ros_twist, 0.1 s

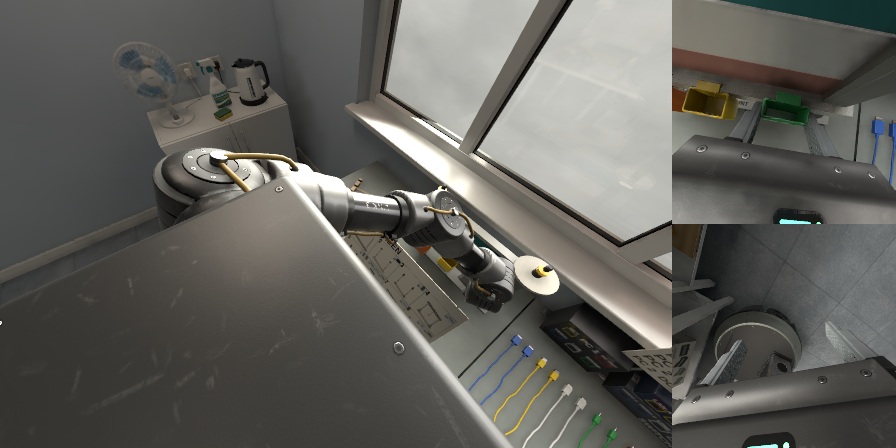R 59 -402 654, 0 0 -100, -71 -71 0, 110. L 618 -9 862, 59 8 -81, -1 -99 -11, 57. Base. Head 55 57. Camera 90 57 1610, 32 45 -83, 82 -58 0

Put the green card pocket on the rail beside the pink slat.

right_twist: {linear: {x: 0.000, y: 0.000, z: 0.000}, angular: {x: 0.00, y: 0.00, z: 0.00}}
right_gripper: {position: 0.110}
left_twist: {linear: {x: 0.000, y: -0.008, z: -0.009}, angular: {x: 0.00, y: 0.00, z: 0.00}}
left_gripper: {position: 0.052}
cmd_vel: {linear: {x: 0.000, y: 0.000}, angular: {z: 0.00}}
head: {pan: 0.00, tilt: 0.00}
